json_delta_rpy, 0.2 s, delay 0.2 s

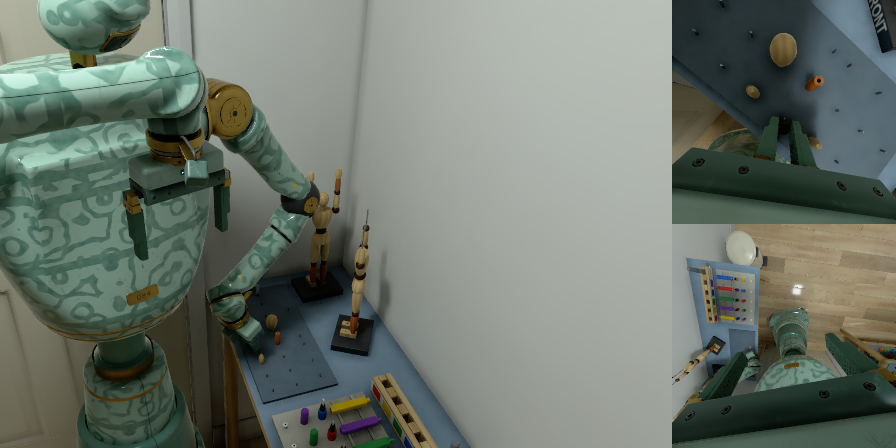R 348 -18 645, 0 1 -100, 0 -100 -1, 110. L 38 311 33, -5 38 -92, 99 14 1, 16. Base. Camera 965 -336 1080, -61 60 -51, 67 74 7

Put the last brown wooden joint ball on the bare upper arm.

{"left": {"position": {"x": 19.3, "y": 14.9, "z": 36.3}, "rotation": {"roll": -0.2, "pitch": 0.0, "yaw": 2.0}, "grip": 0.00}}
